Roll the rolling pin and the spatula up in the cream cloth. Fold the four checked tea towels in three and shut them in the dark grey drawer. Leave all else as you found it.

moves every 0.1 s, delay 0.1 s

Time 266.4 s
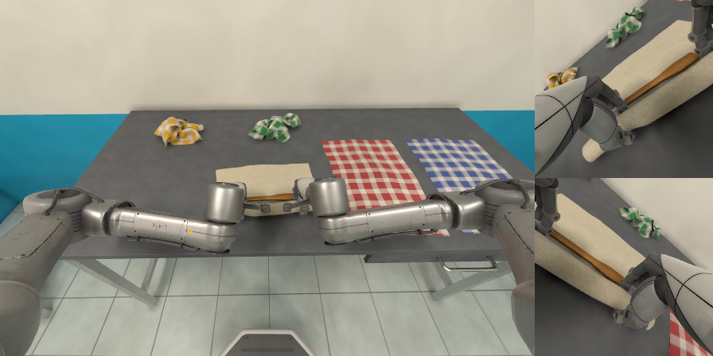C549 R526641349500600502490498600029t515528634i525573635m506573635r488572632e617585309 L480641345500600501509501400027t515472634i524428635m506428635r489428632e394594310 E500548

Rt501512497 Lt501493499i500502500m500501500
Rt501512497 Lt501488497i500505499m500503499
Rt501512497 Lt501486497i500506499
Rt501512497 Lt501487497m500504499
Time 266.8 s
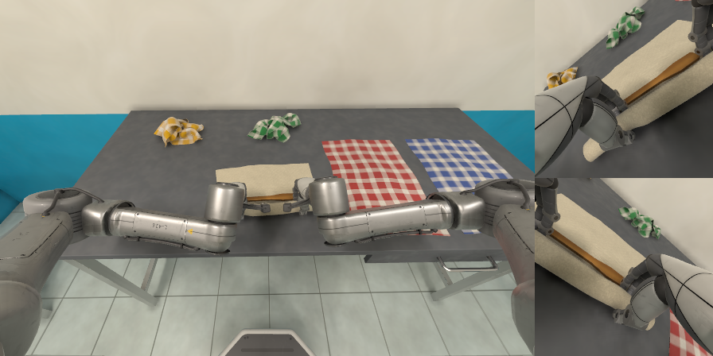C549 R526641349500600502490498600029t515528634i525573635m506573635r488571632e617585309 L480641345500600501509501400027t515471634i525428635m507428635r489427631e394594310 E500548

Rt501512497 Lt501487497
Rt501512497 L500499499t501487497
R500497499499500500500t501512497 L500497499499500500500t501487497
R500495499498500500500t501512497 L500494500t501487497
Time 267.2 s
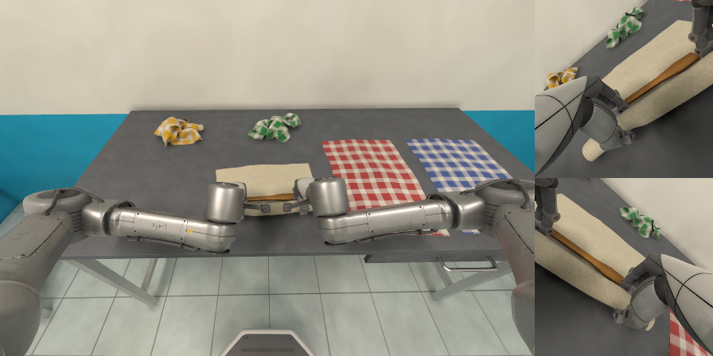C549 R526641349500600502490498600029t515528634i525573635m506573635r488572632e617585309 L480641345500600501509501400027t515471634i525428635m507428635r489427631e394594310 E500548

R500492500498500500500t501512497e499491505 L500492500498500500500t501487497
R499491500498500500500t501512498e499489506 L500491500498500500500t501487497
R499491500498500500500t501512498 L500491500498500499500t501487497
R500492500497500500500t501512497 L500493500497500499500t501487497
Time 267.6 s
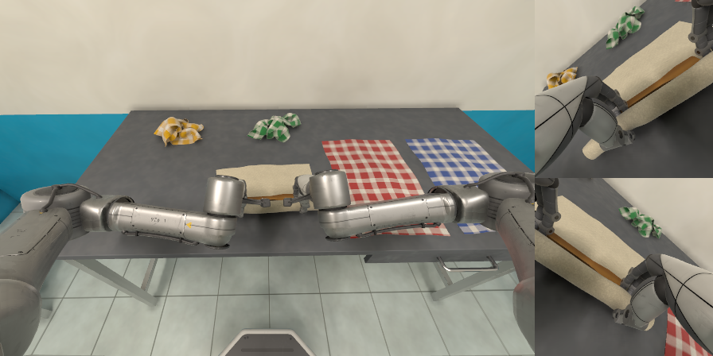C549 R526638349500600499490501600029t515528634i525573635m506573635r488571632e617581310 L480638345500600498509498400027t515471634i525428635m507428635r489427631e394593311 E500548

R499494502493500499500t501512497i500492498 L499494502493499500500t501487497
R498495505489500499500t501512497m500497499 L499495504489499500500t501487497
R498496507487501499500t501512497 L498496507487500499500t501487497
R497495509487500499500t501512497 L497496509487500498500t501486497e498486506
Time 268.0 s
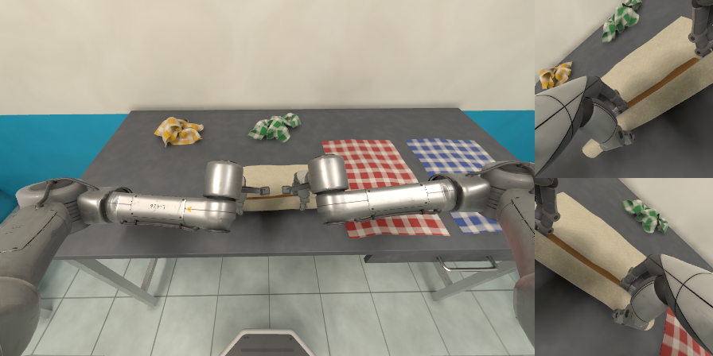C549 R526636350501599486491514599029t515528634i525573635m506572635r488571632e616577313 L480636346501599486509486401027t515471634i525428635m507428635r489427631e394590312 E500548

R496496510487500499500t501512497 L497496510487500498500t501486497
R497496511487500499500t501513497 L497497511487500499500t501486497
R497498510487500499500t501513497 L497498510487500499500t501486497i499506499
R497498511487500499500t501513497 L497498510487500499500t501486497
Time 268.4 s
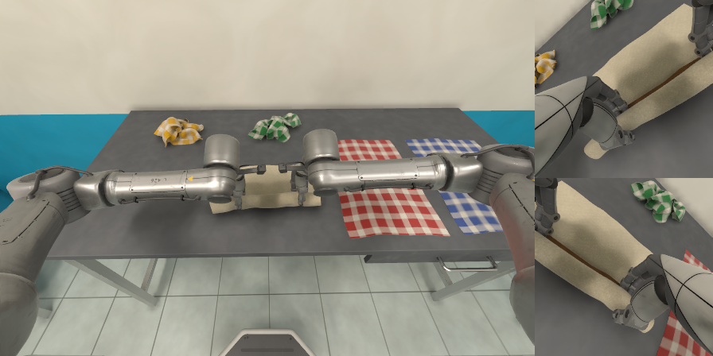C549 R525635354503594466491534594029t515528634i525572635m506572635r488571632e612572318 L479635350503594466508466406027t515471635i525428635m507428635r489427631e394585315 E500548

R497499510488500498500t501513497 L497499511488500499500t501486496i499507498
R497499510489500498500t501513497 L497500511488500499500t501486496m500505498
R497500510488500499500t501513497 L496499510489499499500t501486496
R497499511488500499500t501513497 L496499510489499499500t501486497
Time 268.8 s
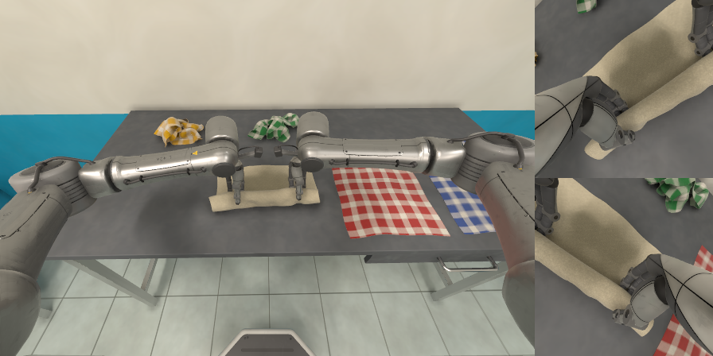C549 R524635358505586449492551586029t515528634i525572635m506572635r488571632e606568323 L477635354504586449507448415027t515471634i525428635m507428635r489427631e396582317 E500548

R497500511489500499500t501513497 L497500510488500499500t501486497m499505499
R497500510489500499500t501513497 L498501509488500499500t501486497
R498501508488500499500t501513497 L498500508489500499500t501486497
R499501506489500499500t501513497 L499500506490500499500t501486497
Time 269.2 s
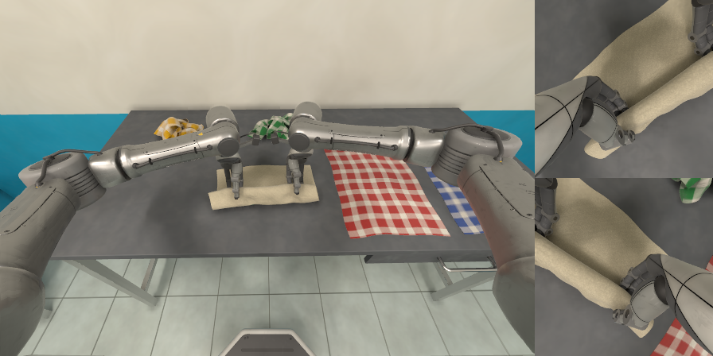C549 R522635362506575434493566575029t515528634i525572635m506572635r488571632e598567327 L476635358506575434507434425027t515471635i525428635m506428635r489427631e400580320 E500548

R499502503494500499500t501513497 L499502503494500500500t501486497
R499503501t501513498 L500503501498500500500t501486497
R500504499t501513498 L500504500t501486496
R500503499t501513497 L500504500t501486496
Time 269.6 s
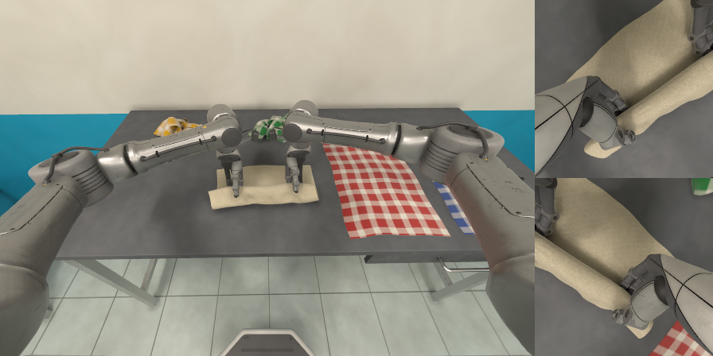C549 R522636363507569428494572569029t515528634i525572635m506572635r488571632e592568329 L476636359507569428506428431027t515471635i525428635m506428636r489427631e403580322 E500548

R500502500t501513497 Lt501486497
Rt501513497 Lt501486497
Rt501513497 Lt501486497
Rt501513497 Lt501486497
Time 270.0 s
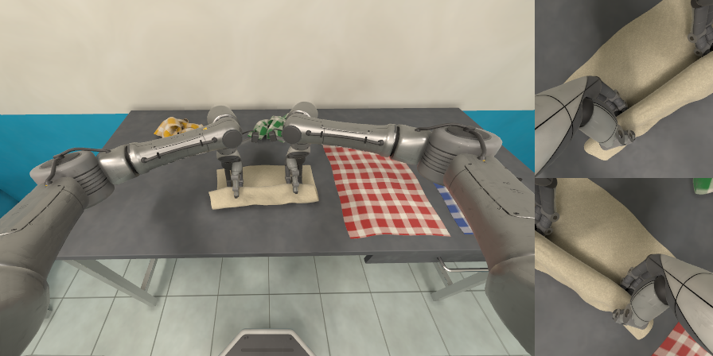C549 R522637363507570429494572569029t515528635i525572635m506572635r488571632e592569329 L476637359507569428506428431026t515471635i525429635m506428636r489427631e403581322 E500548

Rt501513497 Lt501486497
R500499498t501513497 L500500498t501486497
R500500496t501513497 L500501496t501486496
R500501493t501513497 L501501493t501486496
R501500491t501513497 L501501491t501486496
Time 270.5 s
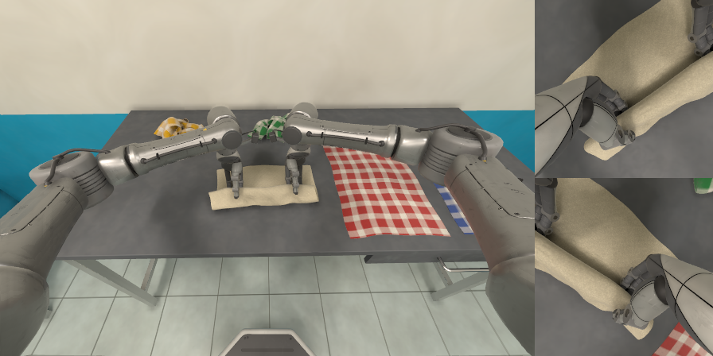C549 R522637363507570429494572570029t515528635i525572635m506572635r488571632e593569328 L476637359506569428506428431026t515471635i525429635m506429635r489427631e403581321 E500548

R500500490t501513497 L500501490t501485497
R500500490t501513497e501500500 L500500489t501485497
R500500490t501513497e502498500 L500500489t501485497
R500499491t501514497 L500500491t501485497
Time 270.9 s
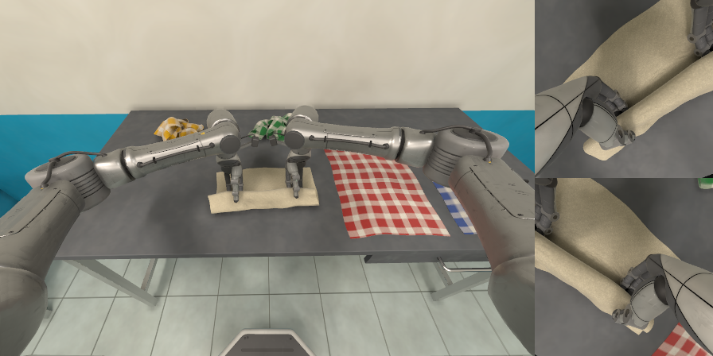C549 R522637359507570429494571570028t515527635i525572635m506572635r488571632e595569328 L476637355506570429506428430026t515471635i525429635m506429635r489428631e401581320 E500548

R500499493t501514497m500497500 L500500494t501485496
R502500497t501514497 L502500497t502485496
R504500500t501514497 L504500500t502485496
R506499502t501514497i499492499 L506500502t501485497
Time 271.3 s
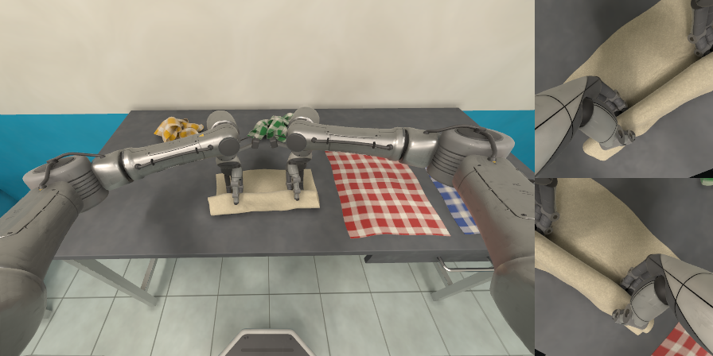C549 R523637357507570429494571570028t515527635i525572635m506572635r488571632e596568327 L476637353506570429506428431026t515471635i525429635m506429635r489428631e400582320 E500548

R508499503t501514497 L508500503t502485497
R508499503t501514497 L508500502t502485496
R506499503t501515497m500496499 L506500502t502485496
R503499501t501515497i499491498 L503500501t502485496
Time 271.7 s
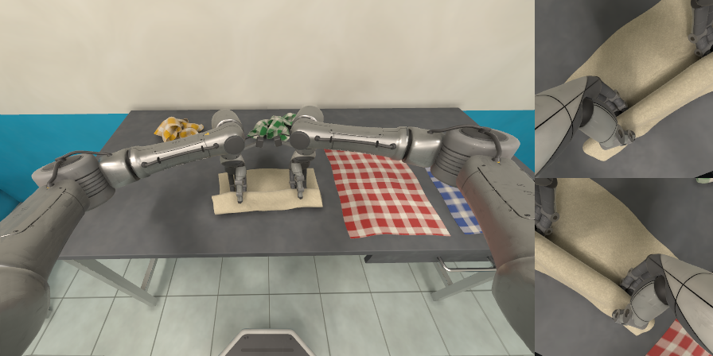C549 R526637359507570429494572570028t515527635i525572636m506572635r488570632e597568327 L479637355506569428506428431026t515471635i525429635m506429635r489428631e403582321 E500548

Rt502515497 Lt502485497
Rt502515497 Lt502485497
Rt502516496r500497499 Lt502485496
Rt502516496m500496499 Lt502485496
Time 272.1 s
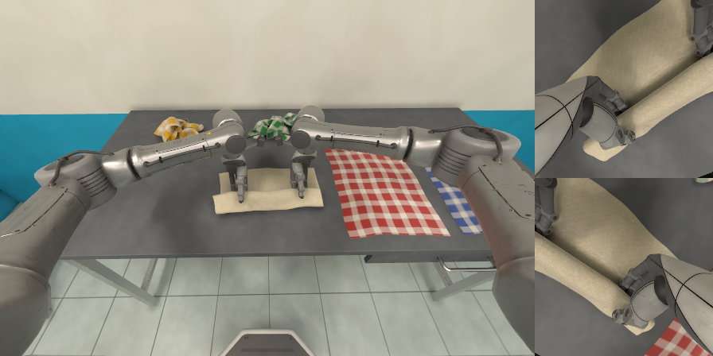C549 R526637359507570429494572570028t515527635i525572636m506571635r488570632e598568327 L480637355506569428506428431026t515471635i525429635m506429635r489428631e404582322 E500548

Rt502516496 Lt502485496
R500499500t501513497i499493498m500497499r500498499 Lt501488497i500505499m500503499
Rt501506499i499497499m500499500r500501499 L500499500t501495499i500501500m500501500r500500501
R500498501t500502500i499501500m500501500r500503500 L500499501t500500499i500499500m500499500r500499500
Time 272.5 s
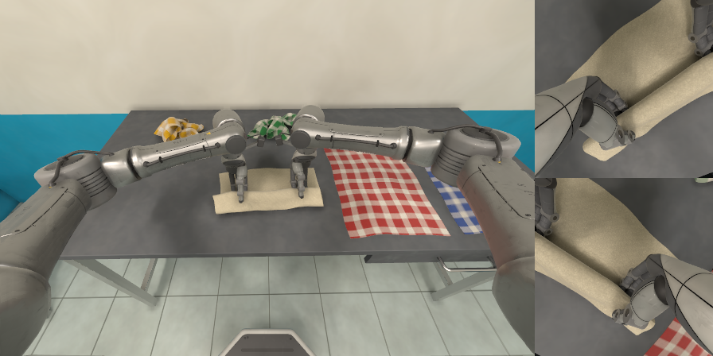C549 R526637359507570429494572569028t515527635i525572636m506571635r488570632e598568327 L480637355506569428506428431026t515471635i525429635m506429635r489428631e404582322 E500548

R500497502 L500498502i500499500
R500497502t500500499i500503499m500503499r500504500 L500498502t500502499i500497500m501496500r500498500
R500498501t500502499i500500499m500501499r500501500 L500498502t500501500i500498500r500499500
R500498501503500500500t500498499i500503499m500503500r500504500 L500497502503500501500t499503500i500497500m500494500r500497500
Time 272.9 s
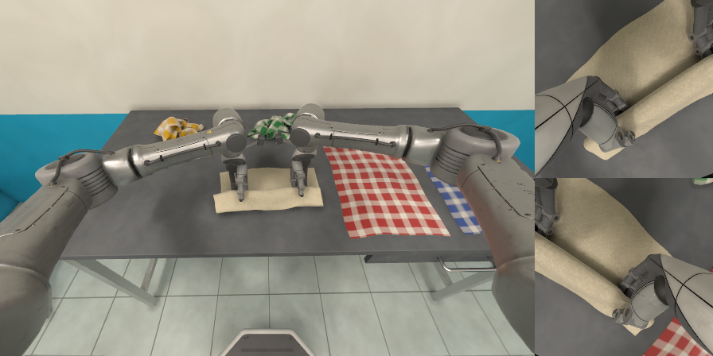C549 R526637360507570429494572569030t515528634i525574635m507574635r488574631e597567327 L480637356507569428506428431030t515473634i525426635m507427635r489426631e404582322 E500548

R500498501507500501500i500501500m500501500r500502500 L500497501507500501500
R500498501508500501500t499495500i500504500m500504500r500504500 L500498501509500501500t499503500i500497500m500494499r500496500e495496499
R501497501508500501500t500497500i500502500m500502500r500502500 L500498501508500500500m500499500r500498500
R500498501508500501500t499496500i500504500m500504500r500504500 L500498501508500500500t499503500i500496500m500499500r500496500
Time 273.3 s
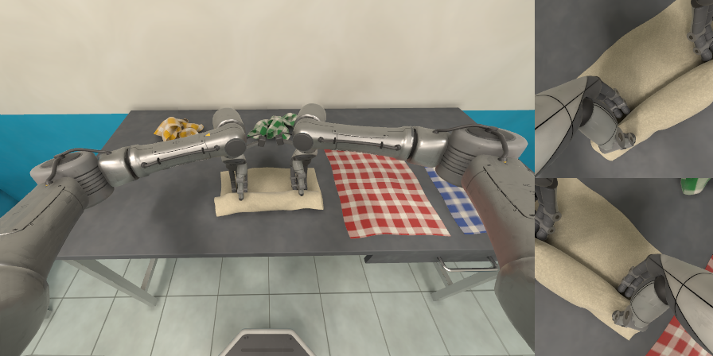C549 R526636362506576435493565576036t514525634i525577635m507577635r488577631e599567326 L480636358505576435507435424038t514476634i525423635m507420635r489422631e403581322 E500548

R500499501508500501500t500498500i500502500m500502500r500502500 L500498501508500501500i500498500r500498500
R500498501508500501500t499496500i500504500m500504500r500504500 L499498501508500501500t499504500i500497500m500498500r500497500
R500497500508500501500t500498500i500502500m500502500r500502500 L500497500508500501500t500502500i500499500m500499500r500499500
R500494500508500500500t499496500i500504500m500504500r500504500 L500494500508500500500t499504500i500496500m500496500r500496500
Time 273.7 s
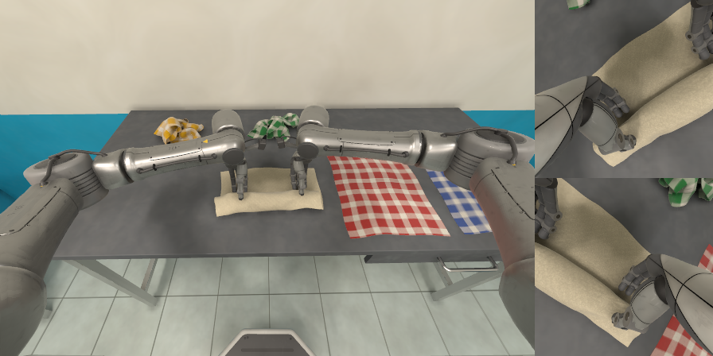C549 R526636363505583445492555583044t514521634i525581635m507581635r488581631e603567324 L480636359505583445508445417044t514479634i525420635m507419635r488419631e401580321 E500548

R500490500508500500500t500498500i500501500m500502500r500502500 L500490500508500500500t500501500i500498500m500499500r500498500
R500485500508500501500t499495500i500504500m500504500r500504500 L500486500508500501500t499504500i500496500m500496500r500496500
R500482499508500501500t500498500i500501500m500501500r500502500 L500483499508500501500t500501500i500499500m500499500r500499500
R500479498507500501500t499496500i500505500m500504500r500504500 L500479498507500500500t499504500i500496500m500496500r500496500
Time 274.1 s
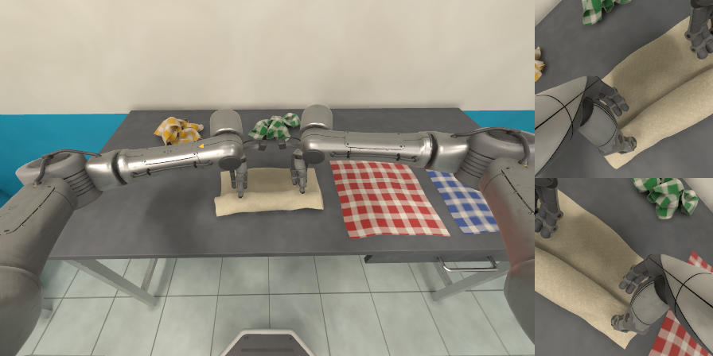C549 R526632364504590456491545589051t513517634i525584635m507585635r488585631e606566323 L480632360504589455508455411050t513482634i525416635m507416635r488415631e399579320 E500548

R500478497506500501500t500499500i500502500m500501500r500501500 L500477497506500500500t500501500i500499500m500499500r500499500
R500479496506500501500t499496500i500504500m500504500r500504500 L500479496506500501500t499504500i500496500m500496500r500496500
R500482496506500500500t499495500i500504500m500505500r500505500 L500482496505500501500t499505500i500495500m500495500r500495500
R500489497 L500489497
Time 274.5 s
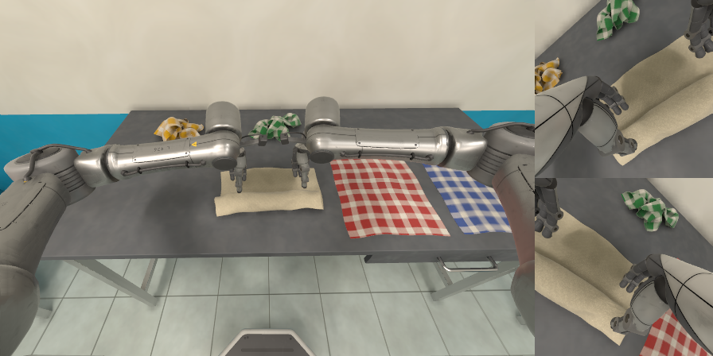C549 R526623363503594465491535593058t513514634i525588635m507588635r488589631e610563321 L480623359503593465508464407057t513485634i525413635m507413635r488412631e397576320 E500548

L500496499501500500500
hold
hold
Li500499500
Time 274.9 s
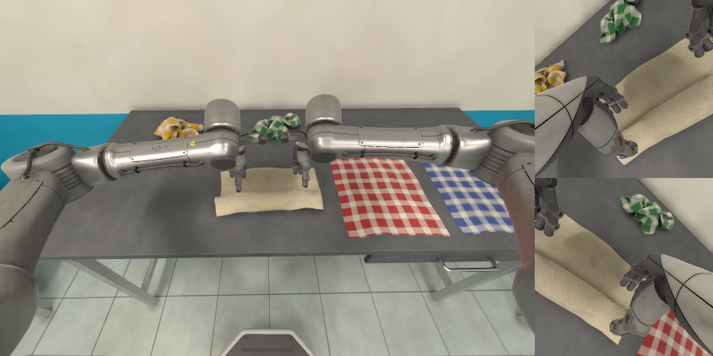C549 R526622363503594466491534594064t512511634i525591635m507591635r488592631e610562321 L480622359503594466508466406063t512489634i525409635m507409635r488409631e396575320 E500548

Lt501492501i500489499m500495501r500499500
Lt507460499i502469494m500481502r500488500
Lt512433487i503452482m499453495r497466495
Lt516420465i503453473m498437477r494447482
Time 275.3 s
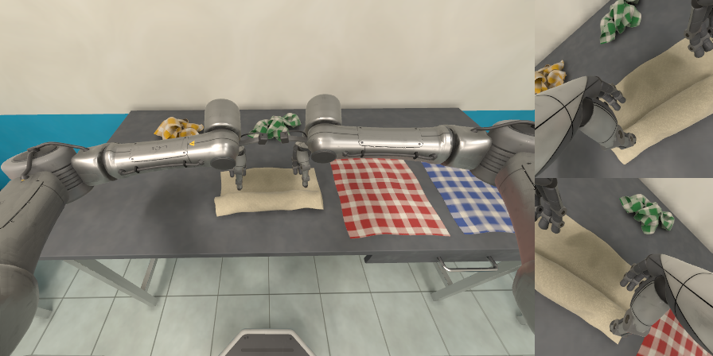C549 R526621363503594466491534594064t512511634i525591635m507591635r488592631e610562321 L480622359503594466508466406058t516464635i526386632m507395638r488400632e396575320 E500548

Lt512445468i501474481m498452475r494457480
Li500489490
Lt502493494i501494494m500492492r498490490
Lt501497497i501495495r499493493
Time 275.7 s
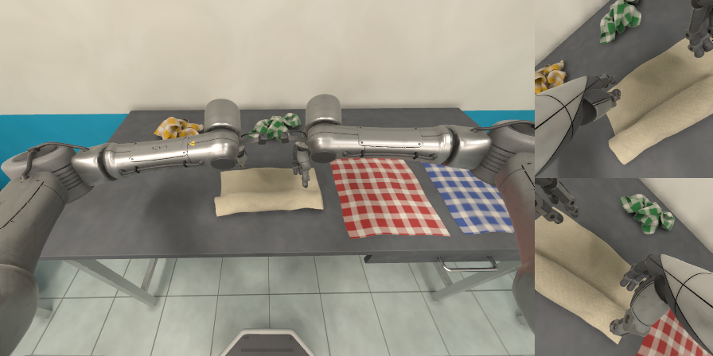C549 R526622363503594466491534594064t512511634i525591635m507591635r488592631e610562321 L480622359503594466508466406038t530397603i528349609m505337613r482350612e396575320 E500548

Ri500501500
Rt502511501i501511499m500505501r500501500
Rt506537500i502531494m500520501r500512500
Rt511563490i503548482m499547495r498534495
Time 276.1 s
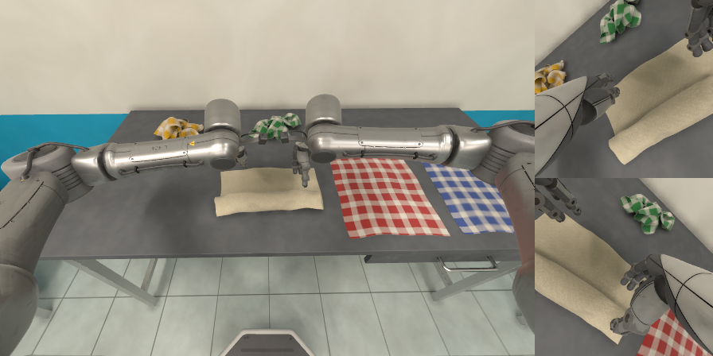C549 R526622363503594466491534594063t513517635i525598635m507595636r488593632e610562321 L480622359503594466508466406039t530395601i529345605m505335610r481344605e396575320 E500548

Rt516578468i502544477m498555484r494552482
Rt512557468i501526482m498543480r494543480
Rt506527480i501511491m499520486r496522486
Ri501508492m500511490r498510490
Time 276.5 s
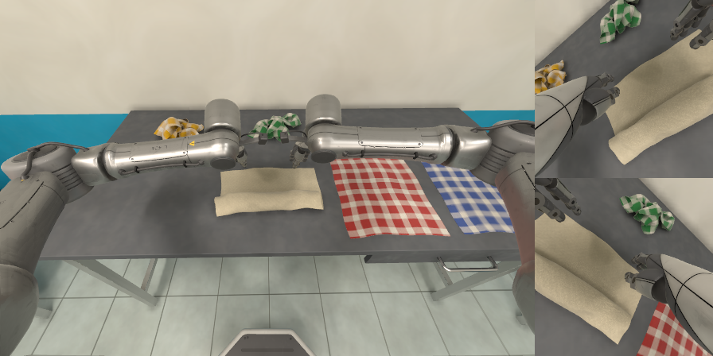C549 R526622363503594466491534594038t529598607i528648611m505656620r482648614e610562321 L480622359503594466508466406039t531395601i529345605m505335610r481344605e396575320 E500548

Rt501505495m500508492r499507493
R500499499500499501500 L500500499500501500500
R502500498502494502500e505498497 L498500497502507499500
R504501496503489503500 L496501496503512497500
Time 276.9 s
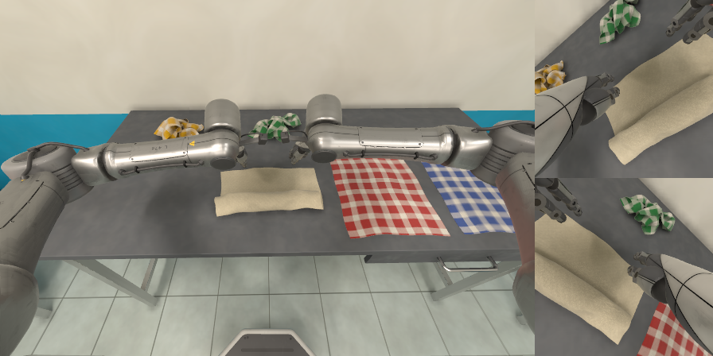C549 R526622363503594466489534594040t530604602i529655605m505665611r481656606e610562321 L480622359503594466507466406039t531395601i529345605m505335610r481344605e396575320 E500548

R505501494504487503500 L494501495504515496500
R506502494504486503500 L493502494504516497500
R507502494503486504500 L492502493504516497500
R508503493503486504500 L491503494504515496500
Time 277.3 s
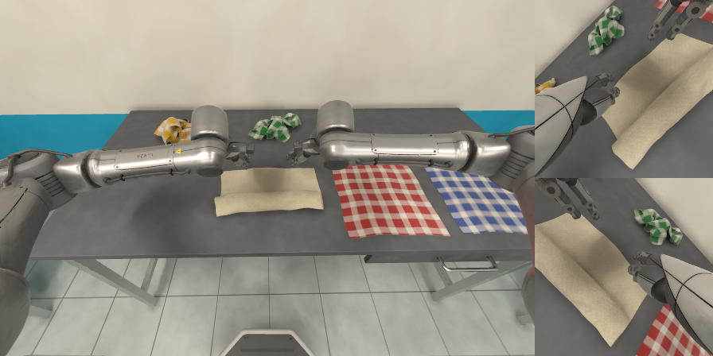C549 R529623361505596473469528591039t531605601i529655605m505665610r481656606e616562317 L477623357500596471483472406039t531395601i529345605m505335610r481344605e390575316 E500548

R508503492504486504500 L490503493504515496500
R509503492504486504500 L489504492504515497500
R510504492503486504500 L489504492504515496500
R511505492503487503500 L489504492503515496500e481497484
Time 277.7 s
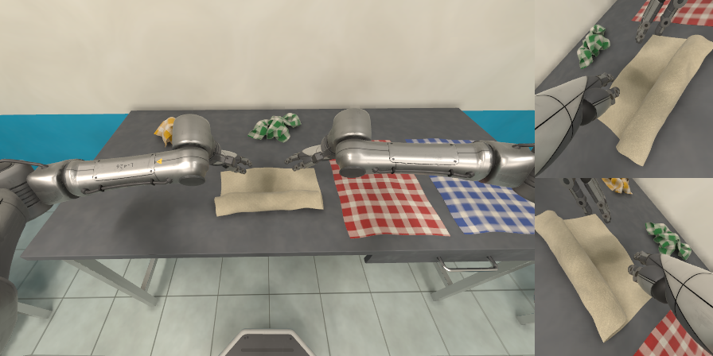C549 R532624359504598479449520583039t531605601i529655605m505666610r481656606e623562311 L473625355499597478461479411039t531395601i529345605m505335610r481344605e382576310 E500548

R511505492503487503500 L488504492503515497500e482494485
R511504491503486504500 L488505492504515497500e483496484
R511504491504486504500 L488505492504515496500e483496483
R511505491504487504500 L487504491504515496500
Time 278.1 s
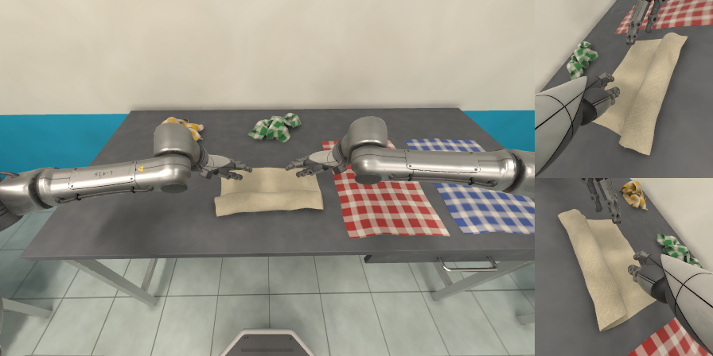C549 R537627356503599485431513572039t531605601i529655605m505666610r481656606e630562305 L468627352499599484440486421039t531395601i529345605m505335610r481344605e373574302 E500548

R512505491503487503500 L487504492504515497500
R511504492503486503500 L488505492503515497500
R511504492503486504500 L488505492503516496500
R511505493503486504500 L488504492504516496500
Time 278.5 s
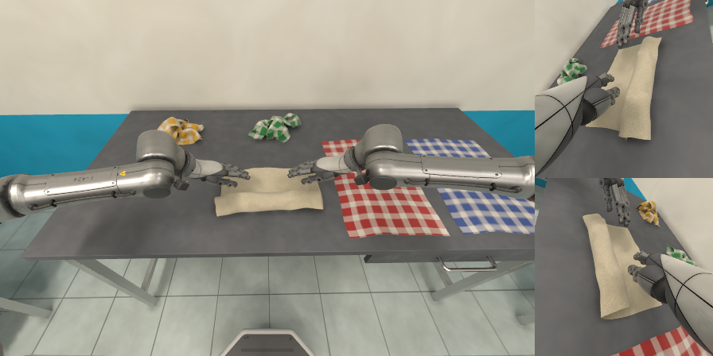C549 R542629353501600491417506556039t531605601i529655605m505666610r481656606e636560299 L463629349501599489423494437039t531395601i529345605m505335610r481344605e367571295 E500548

R510504493503486503500 L489503492504515497500
R509504493504487503500 L489503493503515497500
R509504493504487504500 L490504494503515497500
R509503493503486504500 L491504494504515497500
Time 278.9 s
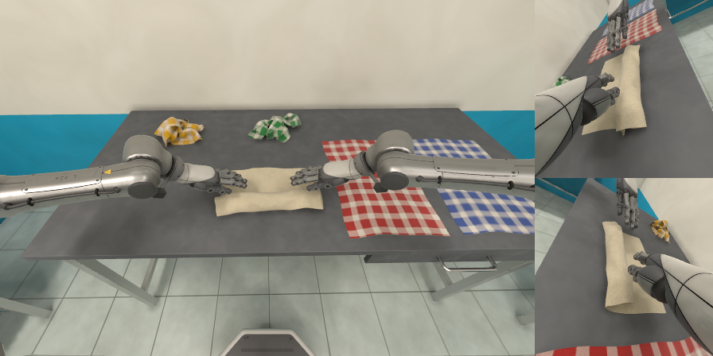C549 R546631350497600496408498538039t531605601i529655605m505666610r481656606e639557295 L458631347504600495410501457039t531395601i529345605m505335610r481344605e362567290 E500548

R507502494503486503500 L492503494504515497500
R506502495503486503500 L493502495503516497500
R506502496503486503500e499497502 L493502496503516497500
R505501496503487503500 L495501497504514497500
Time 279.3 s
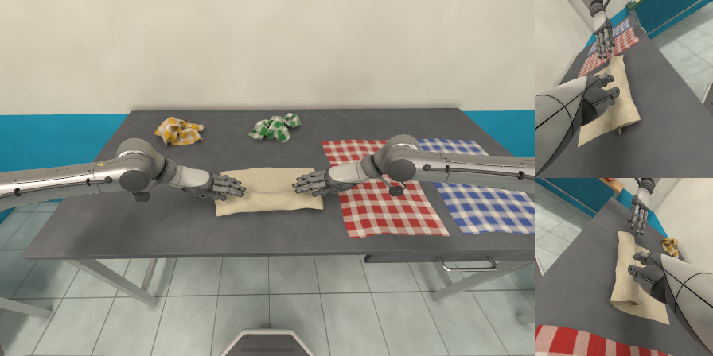C549 R549633349491600500402492517039t531605601i529655605m505666610r481656606e641555293 L455633345508600499402508479039t531395601i529345605m505335610r481344605e360563289 E500548

R502500498502492502500 L498500498502509498500
R500500498
L500499499
hold
